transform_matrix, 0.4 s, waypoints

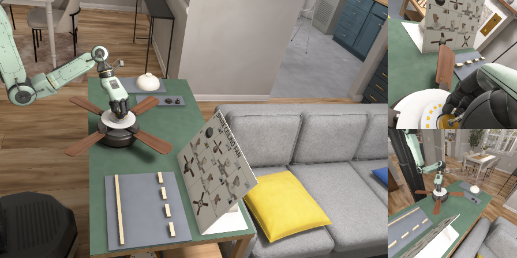R 502 -78 142, 0 0 -100, 30 -96 0, 21, tips 16 34 148, 31 74 149, 7 76 150, -14 52 67. Base. Camera 172 -1248 1014, 43 68 -60, 89 -42 16
matrix: 0.955 0.296 0.002 0.502 0.296 -0.955 -0.001 -0.078 0.002 0.002 -1.000 0.142; gripper: 0.021; thumb: 0.016 0.034 0.148; index: 0.031 0.074 0.149; middle: 0.007 0.076 0.150; ring: -0.014 0.052 0.067
base: 0.000 0.000 0.000

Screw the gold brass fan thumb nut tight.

matrix: 0.974 0.227 0.002 0.501 0.227 -0.974 -0.001 -0.078 0.001 0.001 -1.000 0.143; gripper: 0.007; thumb: 0.026 0.066 0.137; index: 0.028 0.059 0.144; middle: 0.007 0.060 0.142
